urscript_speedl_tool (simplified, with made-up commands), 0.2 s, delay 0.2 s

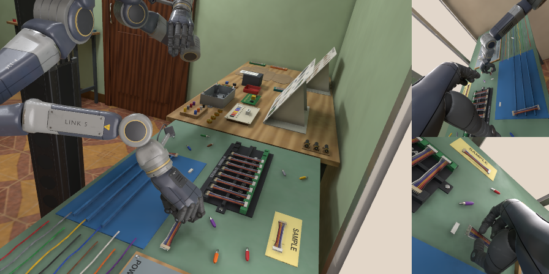R 2 470 516, 1 100 0, 94 -1 -35, 3, tips 18 34 106, 18 58 108, 7 45 62, -10 43 56, -22 42 51. L -82 172 933, 1 97 -26, -5 26 97, 96, tips 15 12 123, 21 -106 124, 4 -106 125, -13 -107 122, -28 -104 102. Base. Camera 490, 5 44 90, 99 -12 0

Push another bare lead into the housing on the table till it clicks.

right: speedl(in_tool([0.002, -0.002, 0.023, 0.01, -0.25, 0.00]), a=5)
right: rq_move(255)
right: set_thumb([0.000, 0.000, 0.000])
right: set_index([0.000, 0.000, 0.000])
right: set_middle([0.000, 0.000, 0.000])
right: set_ring([0.000, 0.000, 0.000])
right: set_little([0.000, 0.000, 0.000])
left: speedl(in_tool([0.000, 0.000, 0.000, 0.00, 0.00, 0.00]), a=5)
left: rq_move(0)
left: set_thumb([0.000, 0.000, 0.000])
left: set_index([0.000, 0.000, 0.000])
left: set_middle([0.000, 0.000, 0.000])
left: set_ring([0.000, 0.000, 0.000])
left: set_little([0.000, 0.000, 0.000])
set_base([0.000, 0.000, 0.00])
